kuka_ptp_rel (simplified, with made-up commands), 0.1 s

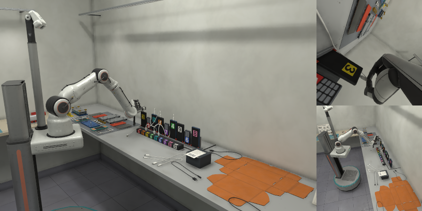R joints -27 58 88 -20 -72 -46, 761 492 975, 91 41 -4, -41 91 3, 0, tips 24 57 155, 27 74 157, 9 64 89, -15 61 80, -31 59 72. Torso joints 578. Base. Camera 106 -1652 1538, 34 91 -24, 94 -35 -1

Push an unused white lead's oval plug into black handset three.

; hold
